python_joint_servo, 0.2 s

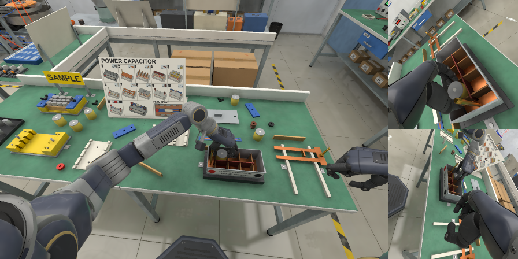R joints 94 61 -61 101 99 -105 -59, 333 -378 207, 0 0 -100, 41 91 0, 13, tips 17 27 106, 17 66 108, 6 44 74, -10 40 66, -22 40 59. L joints 12 50 -62 75 69 -72 -44, 473 -68 72, 1 -1 -100, -1 100 -1, 37, tips 15 -19 124, 24 -72 125, 7 -72 125, -10 -43 56, -22 -42 51. Torso joints 590. Base. Head 6 50. Camera 110 7 647, 64 7 -77, 11 -99 0
right.servo_j([1.647, 1.059, -1.065, 1.763, 1.732, -1.837, -1.038])
right.gripper.move(0.013)
right.move_thumb(0.017, 0.027, 0.106)
right.move_index(0.017, 0.066, 0.108)
right.move_middle(0.006, 0.044, 0.074)
right.move_ring(-0.010, 0.040, 0.066)
right.move_little(-0.022, 0.040, 0.059)
left.servo_j([0.215, 0.874, -1.081, 1.302, 1.199, -1.251, -0.769])
left.gripper.move(0.037)
left.move_thumb(0.015, -0.019, 0.124)
left.move_index(0.024, -0.072, 0.125)
left.move_middle(0.007, -0.072, 0.125)
left.move_ring(-0.010, -0.043, 0.056)
left.move_little(-0.022, -0.042, 0.051)
torso.move(0.590)
base.move(0.000, 0.000, 0.000)
head.move(0.110, 0.874)

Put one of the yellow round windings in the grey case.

right.move_thumb(0.018, 0.027, 0.106)
right.move_index(0.018, 0.066, 0.107)
right.move_ring(-0.010, 0.040, 0.065)
right.move_little(-0.021, 0.040, 0.059)
left.servo_j([0.216, 0.879, -1.078, 1.310, 1.200, -1.258, -0.761])
left.gripper.move(0.040)
left.move_thumb(0.015, -0.017, 0.124)
left.move_index(0.024, -0.074, 0.125)
left.move_middle(0.007, -0.074, 0.125)
left.move_little(-0.021, -0.042, 0.051)
